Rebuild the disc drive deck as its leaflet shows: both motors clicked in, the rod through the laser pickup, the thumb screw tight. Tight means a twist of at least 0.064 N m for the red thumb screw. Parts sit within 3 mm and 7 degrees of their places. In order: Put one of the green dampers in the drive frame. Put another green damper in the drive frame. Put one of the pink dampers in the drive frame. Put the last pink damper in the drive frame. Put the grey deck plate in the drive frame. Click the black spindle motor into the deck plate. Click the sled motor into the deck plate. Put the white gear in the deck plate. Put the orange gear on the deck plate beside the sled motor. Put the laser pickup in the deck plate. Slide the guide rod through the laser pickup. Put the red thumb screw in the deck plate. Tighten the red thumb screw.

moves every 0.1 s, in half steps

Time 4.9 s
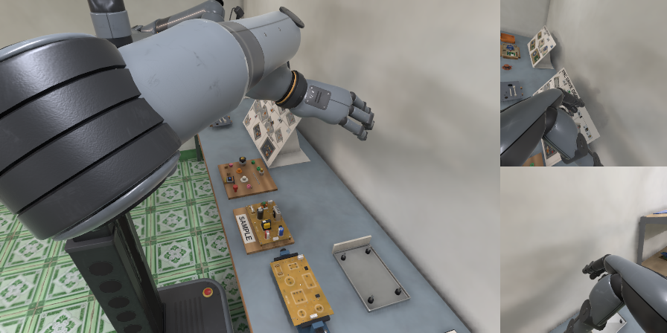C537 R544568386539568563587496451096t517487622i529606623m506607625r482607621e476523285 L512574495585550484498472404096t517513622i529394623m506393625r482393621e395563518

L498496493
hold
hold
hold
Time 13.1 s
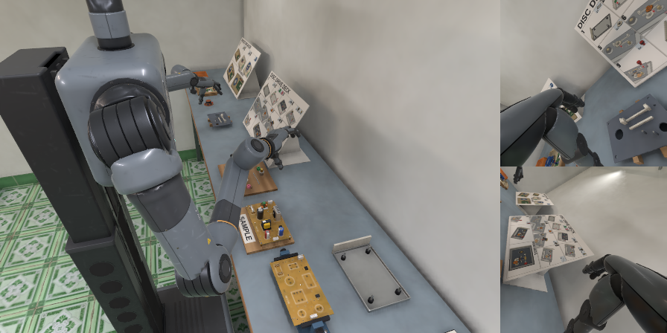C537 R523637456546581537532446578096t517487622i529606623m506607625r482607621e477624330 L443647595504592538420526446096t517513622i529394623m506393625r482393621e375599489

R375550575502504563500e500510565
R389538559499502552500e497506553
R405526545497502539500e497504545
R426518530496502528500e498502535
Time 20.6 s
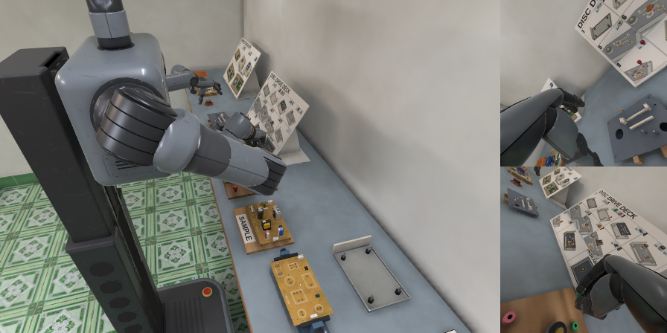C537 R501659488508599511551486585006t516536623i524558625m506559625r486543557e505599376 L443647596504592538420526446096t517513622i529394623m506393625r482393621e375599489

R528468414519518485500t502509497i500495498m500495498e527520408
R534486401521520485500t502510497e518524397
R540498399520520487500e509522394
R551502405518520489500e503516399
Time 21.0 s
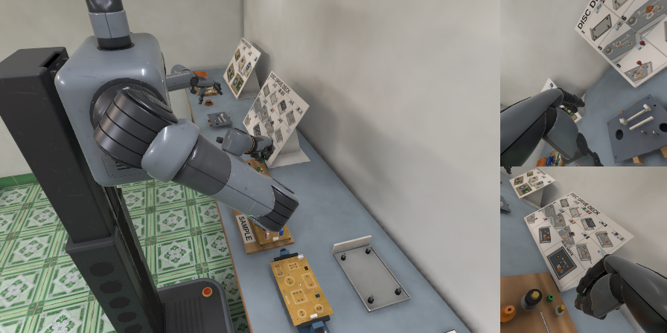C537 R509655468520595524560469573005t517536623i524557624m506559624r486543557e510603355 L443646595504592538420526446096t517513622i529394623m506393625r482393621e376599489

R560502411515520492500e501508406
R566502418511520497500e502498415
R570502419506518502500e502488423
R572502419503518503500e501484427
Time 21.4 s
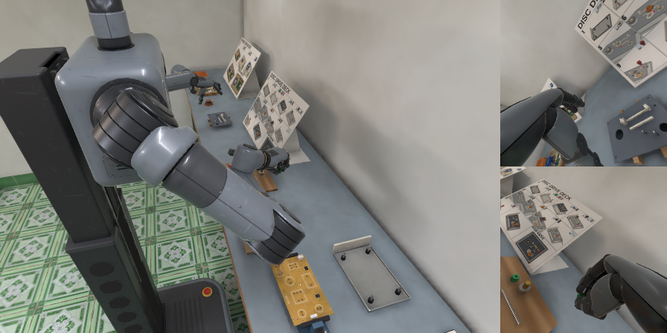C537 R524656451525593527569463562005t517536623i524557624m506559624r486543557e510603337 L443646595504592538420526446096t517513622i529394623m506393625r482393621e375599489

R572500421505518504500t501506498i500497499m500496498e499482433
R571502423505520504500e498480437
R572500421505520504500e495478440
R572500421503520505500t501507498m500497499e492476441
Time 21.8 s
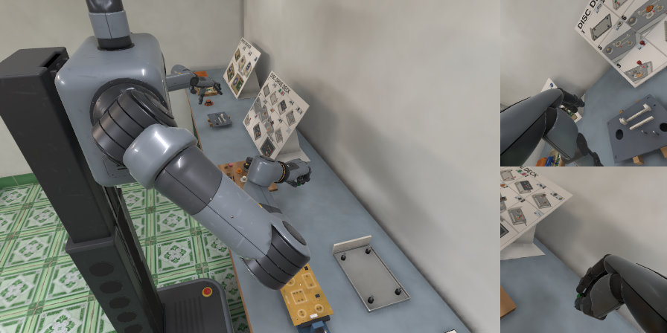C537 R539656434526593527579463550006t517535623i524558624m506558624r486543557e510599322 L443646595504592538420526446096t517513622i529394623m506393625r482393621e375599489

R572500421503518505500e491476445
R571500423505518504500e492476450
R571500423505520504500e491476453
R571498423503520505500e493472460
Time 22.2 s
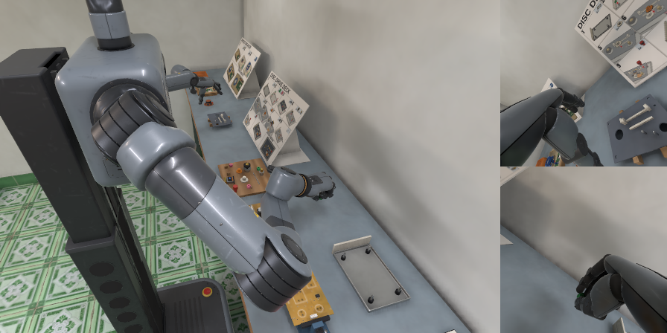C537 R554656417527593526586465537006t517535623i524558624m506559624r486543557e508593311 L443646595504592538420526446096t517513622i529394623m506393625r482393621e375599489

R571498423498518508500e496468465
R573498424495518511500e504464474
R573500424489520516500e512458481
R575500424487520517500e517456491
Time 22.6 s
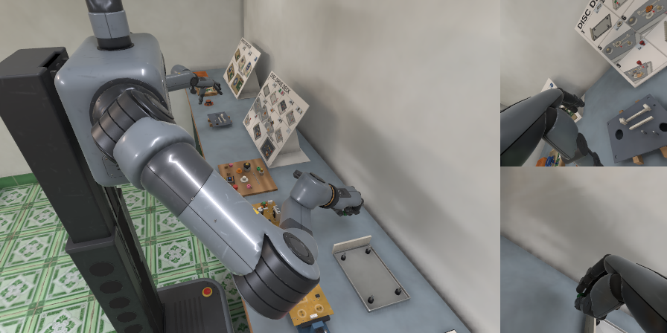C537 R570656400521596517593475526006t517535623i524558624m506559624r486543557e508586305 L443646595504592538420526446096t517513622i529394623m506393625r482393621e376599489

R572502428484520518500t501508498i500496499m500496498
R566512432484518518500t501509498
R555524441485516516500t501510497i500495499m500495498
R539534460486514512500i500495498
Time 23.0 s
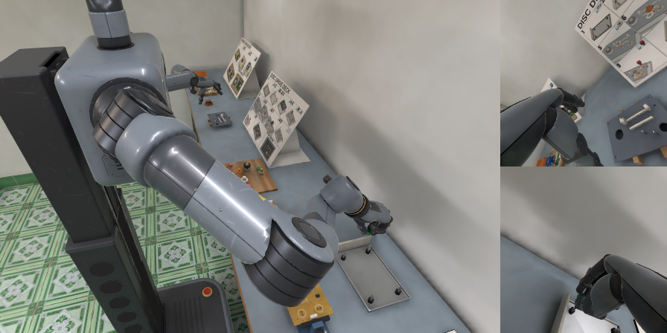C537 R583660386510599505598490515006t516536623i524557625m506559624r486543557e512579306 L443646595504592538420526446096t517513622i529394623m506393625r482393621e376599489

R523536478489510509500
R509524492
R501508496t501508498i500496499
R498500499t501506498i500497499m500496498
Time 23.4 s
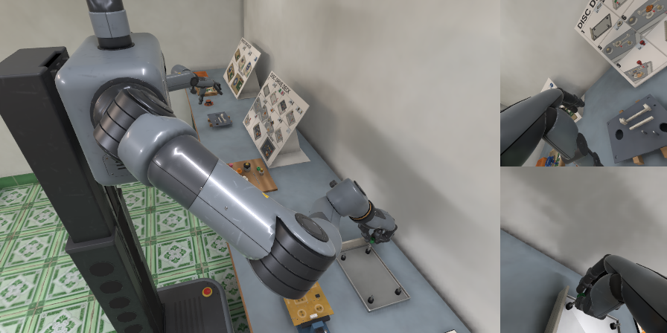C537 R585664384507600501599493513006t516536623i524557624m506559624r486543557e513581309 L443647596504592538420526446096t517513622i529394623m506393625r482393621e376599489

hold
R500502500t501507498
R502512501499502502500
R502520499e504502507
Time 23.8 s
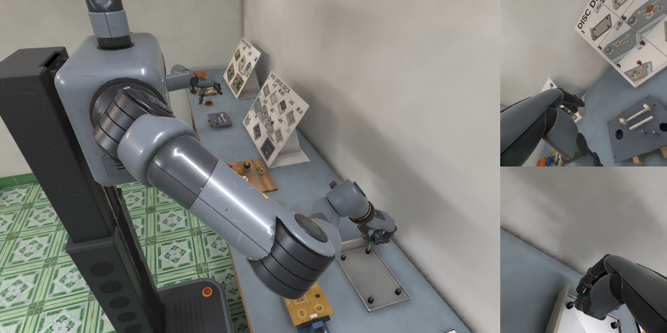C537 R585666384506600501599494512006t516535623i524557624m506558624r486543557e513581310 L443646595504592538420526446096t517513622i529394623m506393625r482393621e376599489

R501518498499500502500
R500510500
R500508500
R500508500
